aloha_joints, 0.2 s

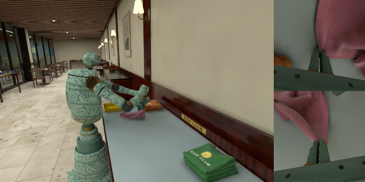R joints 55 33 -43 95 107 -123 -6, 512 -178 130, 3 24 -97, 100 3 3, 4. L joints 70 -5 -75 40 92 -99 -22, 552 12 15, -6 1 -100, -99 12 6, 5. Torso joints 324. Base. Camera -90 -1534 659, 36 90 -23, 92 -38 -3
[1.226, -0.084, -1.310, 0.703, 1.603, -1.732, -0.392, 0.04, 0.954, 0.570, -0.754, 1.658, 1.862, -2.140, -0.099, 0.04, 0.324, 0.000, 0.000, 0.000]

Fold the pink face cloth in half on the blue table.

[1.221, -0.084, -1.311, 0.700, 1.604, -1.733, -0.394, 0.03, 0.955, 0.569, -0.754, 1.657, 1.862, -2.140, -0.100, 0.06, 0.323, 0.000, 0.000, 0.000]
